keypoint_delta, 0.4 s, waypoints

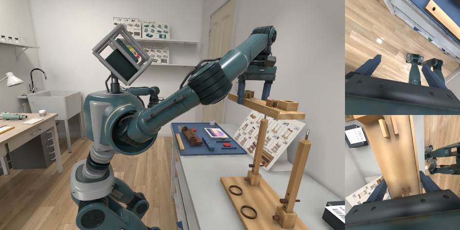R 287 110 601, 0 100 1, -99 0 -15, 82. L -120 379 1177, 0 100 0, 44 0 -90, 110. Base. Camera 514, 1 28 96, 100 -3 0

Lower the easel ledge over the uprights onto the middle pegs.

R493512471491500490509500509 L500500500 B500500500
